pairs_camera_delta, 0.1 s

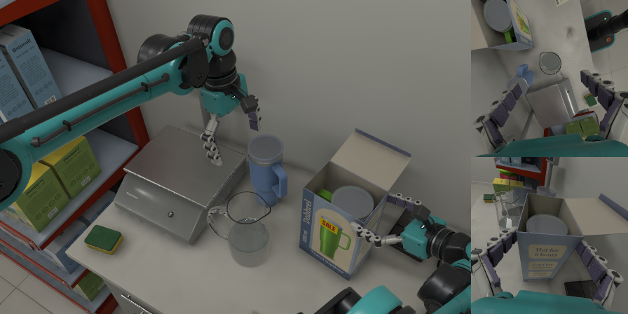R 314 125 971, -56 -27 78, 78 -49 39, 113. L 4 -24 898, 19 73 66, -63 60 -49, 116. Camera 1073, -7 -68 -73

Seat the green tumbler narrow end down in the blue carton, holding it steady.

R: position x=-11 y=+1 z=+2 rotation rx=+0.1 ry=-2.3 rz=-0.9 grip=-38
